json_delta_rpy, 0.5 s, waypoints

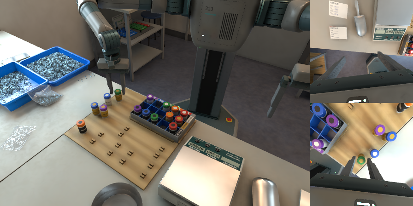R 499 -375 63, 0 0 -100, 33 -94 0, 46. L 608 309 237, 0 0 -100, 0 -100 0, 128. Base. Camera 1166 76 689, -69 -27 -67, -36 93 0

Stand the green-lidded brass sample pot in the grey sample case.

{"right": {"rotation": {"roll": 0.0, "pitch": -0.1, "yaw": 0.0}, "grip": 0.00}, "left": {"position": {"x": 0.4, "y": 0.7, "z": -0.3}, "rotation": {"roll": 0.1, "pitch": 0.0, "yaw": 0.0}}, "base": {"forward": 0.0, "left": 0.1, "turn_left": 0.0}}
